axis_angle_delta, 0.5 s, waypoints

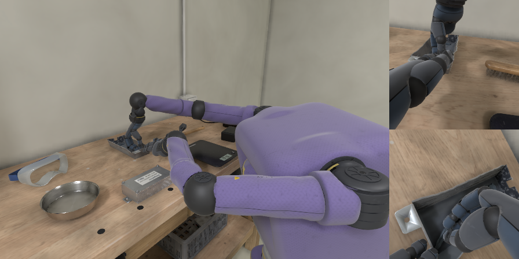R 643 -304 903, -43 18 -88, 82 -32 -47, 0, tips 16 32 105, 26 48 106, 7 48 106. L 524 -251 904, -27 -64 -72, -93 36 3, 27, tips 51 -88 64, 26 -130 84, 7 -130 84. Camera 483 627 1321, -8 -94 -34, -100 8 1

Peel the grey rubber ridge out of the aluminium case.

right position: 1.0 -1.1 -0.5; rotation: -0.03 0.02 1.00 7.4; gripper: 0.2; thumb: 0.0 -0.1 0.1; index: 0.0 0.3 0.1; middle: 0.0 0.1 0.0
left position: 0.0 0.0 -0.3; rotation: 0.48 0.85 -0.24 0.9; gripper: 2.5; thumb: 0.0 0.0 0.0; index: 0.0 0.3 0.2; middle: 0.0 0.0 -0.1
